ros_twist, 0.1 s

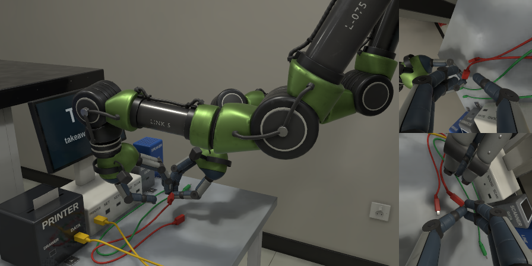R 508 149 56, 63 37 -69, 78 -30 55, 0, tips 0 -6 144, 12 7 147, -12 3 145. L 513 213 87, -46 -54 -70, 55 45 -70, 25, tips 0 22 146, 12 -21 146, -12 -20 146. Base. Camera 98 821 461, 43 -84 -31, -89 -46 0

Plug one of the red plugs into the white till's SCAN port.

right_twist: {linear: {x: 0.000, y: 0.000, z: 0.000}, angular: {x: 0.00, y: 0.00, z: 0.00}}
right_gripper: {position: 0.000}
right_thumb: {thumb_x: 0.000, thumb_y: 0.000, thumb_z: 0.000}
right_index: {index_x: 0.000, index_y: 0.000, index_z: 0.000}
right_middle: {middle_x: 0.000, middle_y: 0.000, middle_z: 0.000}
left_twist: {linear: {x: 0.000, y: 0.000, z: 0.000}, angular: {x: 0.00, y: 0.00, z: 0.00}}
left_gripper: {position: 0.025}
left_thumb: {thumb_x: 0.000, thumb_y: 0.000, thumb_z: 0.000}
left_index: {index_x: 0.000, index_y: 0.000, index_z: 0.000}
left_middle: {middle_x: 0.000, middle_y: 0.000, middle_z: 0.000}
cmd_vel: {linear: {x: 0.000, y: 0.000}, angular: {z: 0.00}}
